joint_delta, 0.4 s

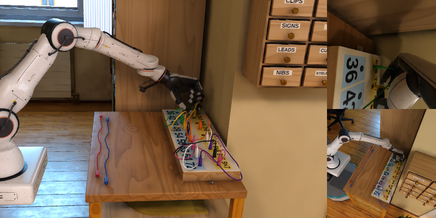R joints -33 35 82 -79 36 20, 792 296 840, 47 -54 -70, 76 65 1, 2, tips 25 49 154, 25 85 157, 9 61 104, -14 57 93, -31 56 81. Torso joints 332. Base. Camera 454 -1250 1438, 12 93 -35, 99 -11 5

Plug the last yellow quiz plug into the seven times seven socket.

R504491489530505460498t500506500i501494499m500501501r500501500l501499504 B500500500
